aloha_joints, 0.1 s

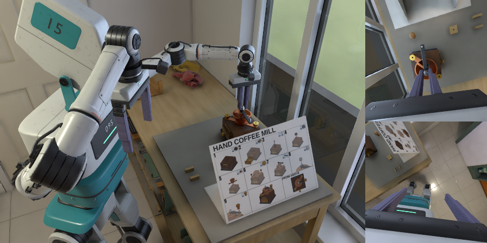R joints 133 23 -74 93 -45 115 -94, 293 -83 484, 0 0 -100, 0 -100 0, 128. L joints 107 61 -108 60 99 -91 -61, 512 532 195, 0 0 -100, -85 -52 0, 16. Torso joints 376. Base. Camera 615 -675 1001, -25 76 -60, 96 28 -4
[1.868, 1.061, -1.891, 1.044, 1.728, -1.589, -1.059, 0.13, 2.314, 0.410, -1.298, 1.625, -0.778, 2.008, -1.640, 1.00, 0.376, 0.000, 0.000, 0.000]

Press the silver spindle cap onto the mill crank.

[1.851, 1.060, -1.892, 1.040, 1.730, -1.576, -1.062, 0.08, 2.314, 0.406, -1.299, 1.620, -0.780, 2.009, -1.642, 1.00, 0.376, 0.000, 0.000, 0.000]
